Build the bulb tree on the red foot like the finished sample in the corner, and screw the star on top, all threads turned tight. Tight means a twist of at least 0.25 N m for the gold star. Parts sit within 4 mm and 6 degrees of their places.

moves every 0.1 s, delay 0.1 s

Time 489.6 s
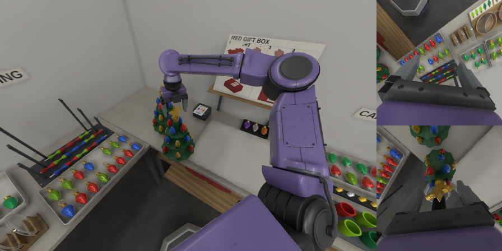C546 R486593363498600502582500557084e562535324 L363572277501600500404501473094e392522199 E472546

R500500499500423500500
R500500500500432500500
R501500500500442500500
R500500500500451500500e501526511
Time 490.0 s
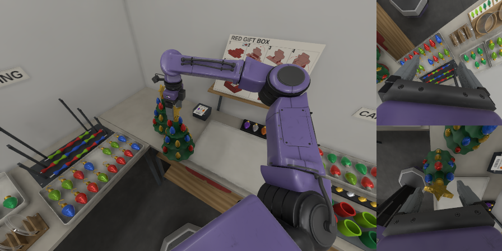C546 R486593363497600501525500597084e564540327 L363572277501600500404501473094e392522199 E472546

R499500498500455500460e500546517
R499500498499457500460e495566521
R501500500500458500460e488576520
R503500503500459500460
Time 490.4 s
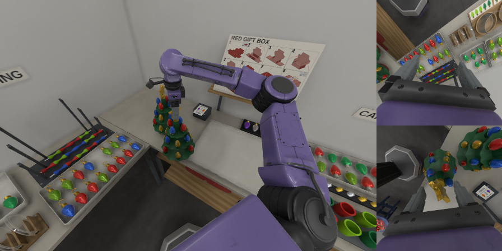C546 R485593362497600499474500597055e564551332 L363571277501600500404501473094e392522199 E472546

R503501504500466501460
R502501503500477501483
hold
hold
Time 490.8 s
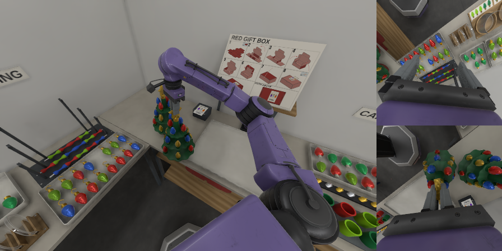C546 R486592363498600498438500579012e559571335 L363571277501600500404501473094e393522199 E472546

R501501501
R501501501500500500500
hold
hold
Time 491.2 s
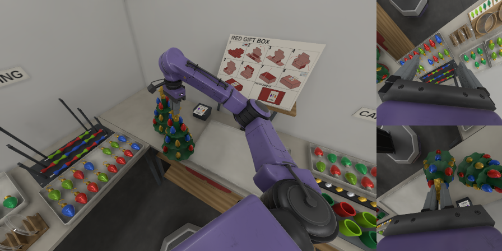C546 R486592363497600498436500577012e559572336 L363571277501600500404501473094e392522199 E472546

hold
hold
hold
R500503500
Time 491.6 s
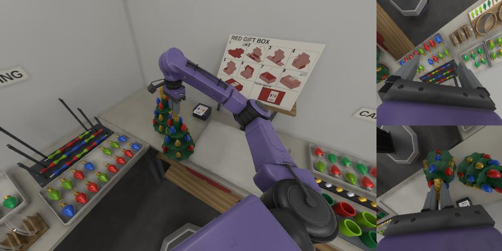C546 R486592363497600498436500577012e559572336 L363571277501600500404501473094e393522199 E472546

R500504499500509500500
R499505499500530500500
R500505500500552500500
R500505500500568500500
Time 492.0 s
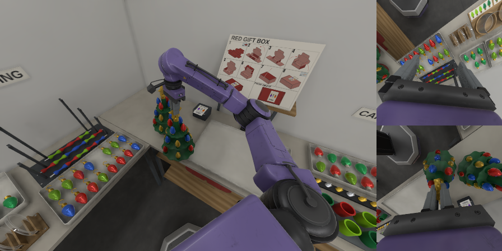C546 R486592363498600498442500582012e559571336 L363572277501600500404501473094e393522199 E472546

R501505500500575500500
R500506500500578500500
R500506500499579500500
R500506500499580500500
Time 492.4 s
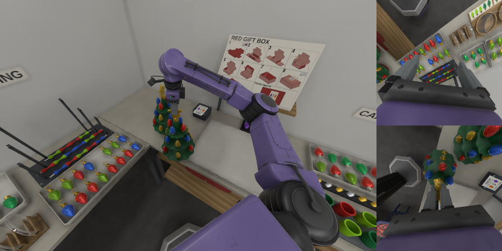C546 R486592363497600501521499598012e562562335 L363572277501600500404501473094e392522199 E472546

R501506500499580500500
R501506500499580500500
R501506499499579500500
R500506499499579500500
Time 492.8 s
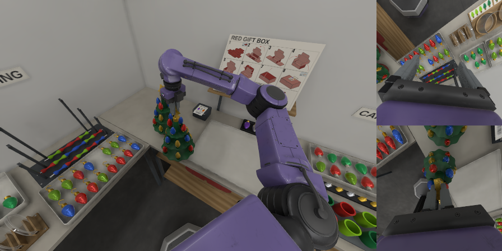C546 R486592364498600503586500551012e564554333 L363571277501600500404501473094e392522199 E472546

R500506499499579500500
R500506499499580500500
R500506499499580500500
R499506499499580500500
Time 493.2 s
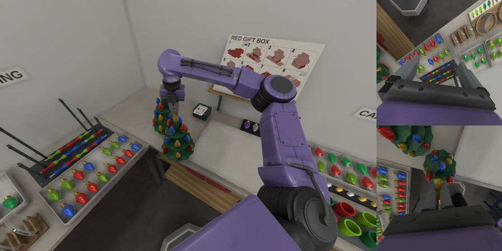C546 R486592364501600503598500482012e563547331 L363571277500600500404500473094e392522199 E472546

R499506499499580500500
R499506499499580500500
R499506499499580500500
R498506499499580500500
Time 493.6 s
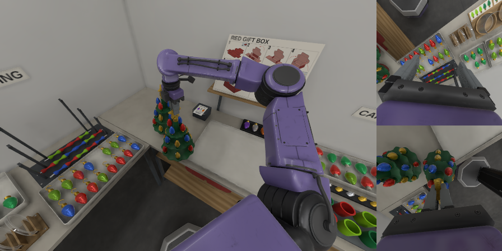C546 R486593364503600502554500416012e560539327 L363571277500600500404500473094e392522199 E472546

R498506500500580500500
R498506500500580500500
R499506501500580500500
R499506501500580500500
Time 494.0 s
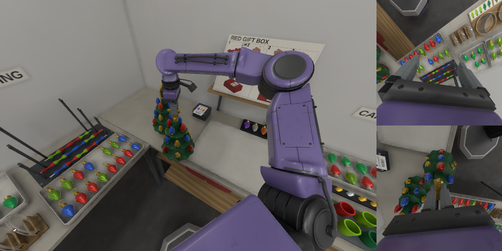C546 R486593363503600499475500403012e556530323 L363571277500600500404500473094e392522200 E472546

R498506501500580500500
R498506501500580500500
R499506502500572500500
R499506502500551500500
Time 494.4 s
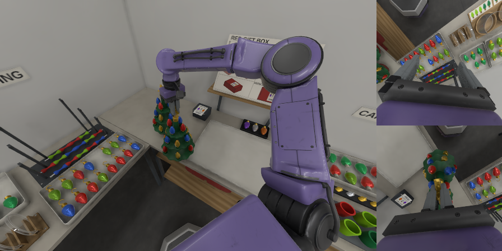C546 R486593363501600497408500461012e550521315 L363571277500600500404500473094e392522200 E472546

hold
hold
hold
hold
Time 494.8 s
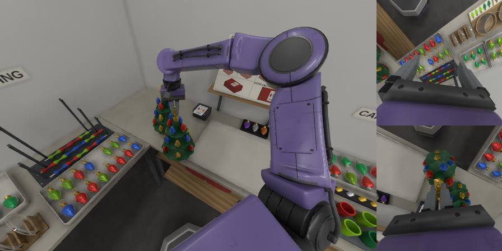C546 R486593363500600497400500493012e549519313 L363571277500600500404500473094e392522200 E472546

hold
Re502504504
hold
R501506502
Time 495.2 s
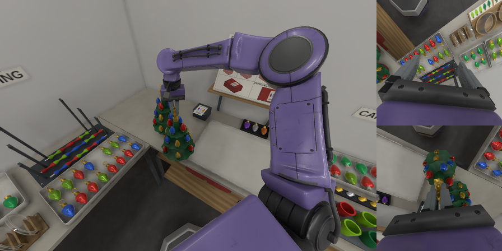C546 R486593363500600497400500494012e549520314 L363571277500600500404501473094e392522200 E472546

R501506502499503500500
R501507502499510500500
R501506502499518500500
R501507502499523500500
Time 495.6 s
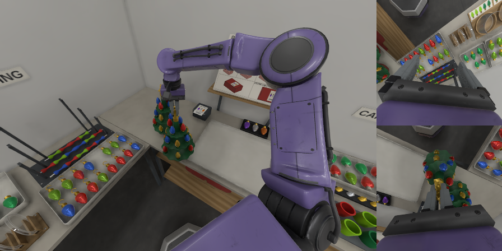C546 R486592363500600497400500498012e549520313 L363571277501600500404501473094e392522200 E472546

R501507502499525500500
R501506502499523500500
R501507502499521500500
R502507502499518500500
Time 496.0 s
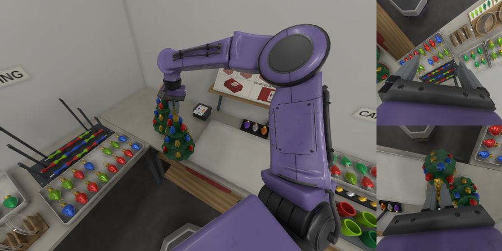C546 R486592363500600497402500518012e548518312 L363571277501600500404501473094e392522200 E472546

R502507502499516500500
R502506502499514500500
R502506502499511500500
hold
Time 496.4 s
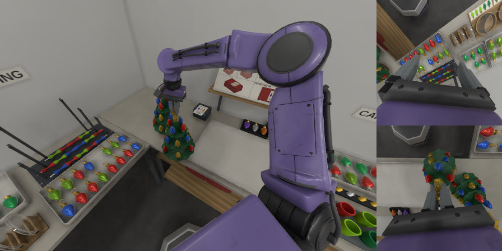C546 R486592363499600497406500534012e547517310 L363571277501600500404501473094e393522200 E472546

R502506502499505500500
hold
hold
hold
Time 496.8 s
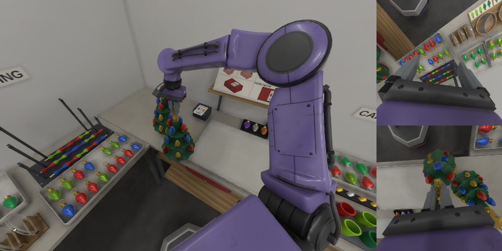C546 R486592363499600497408500539012e546517310 L363571277501600500404501473094e393522200 E472546

hold
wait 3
R501507502499504500500
R501506502499509500500
R501506502499514500500
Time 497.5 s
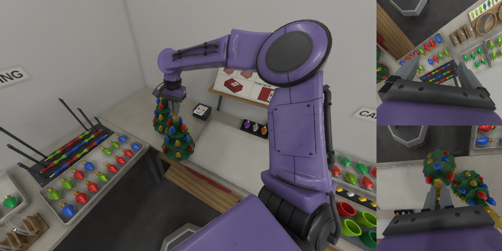C546 R486592363499600497409500542012e546517309 L363571277501600500404501473094e392522200 E472546

R501506502499516500500
R501506502499515500500
R501506502499513500500
hold
